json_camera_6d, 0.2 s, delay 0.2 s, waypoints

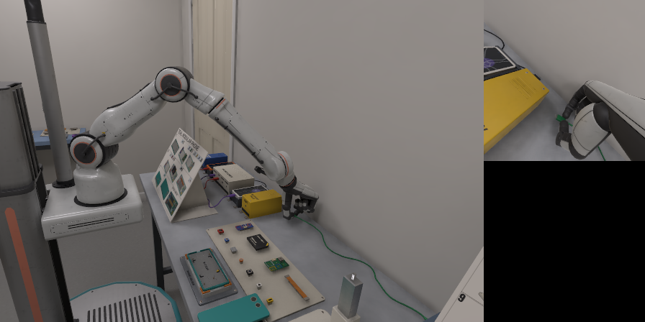R 206 222 1118, -1 93 36, 79 -21 58, 0, tips 24 53 154, 26 81 156, 9 64 89, -14 60 80, -31 59 73. Base. Camera 590, 4 -94 -33
{"arm": {"position": [0.206, 0.222, 1.118], "rotation": [-0.618, -0.288, 0.732, 0.786, -0.210, 0.581], "gripper": 0.000, "thumb": [0.024, 0.053, 0.154], "index": [0.026, 0.081, 0.156], "middle": [0.009, 0.064, 0.089], "ring": [-0.014, 0.060, 0.080], "little": [-0.031, 0.059, 0.073]}, "base": [0.000, 0.000, 0.000]}

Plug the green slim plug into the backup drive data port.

{"arm": {"position": [0.207, 0.210, 1.114], "rotation": [-0.618, -0.289, 0.731, 0.786, -0.208, 0.582], "gripper": 0.000, "thumb": [0.026, 0.064, 0.149], "index": [0.028, 0.071, 0.151], "middle": [0.009, 0.064, 0.089], "ring": [-0.014, 0.060, 0.079], "little": [-0.030, 0.059, 0.072]}, "base": [0.000, 0.000, 0.000]}
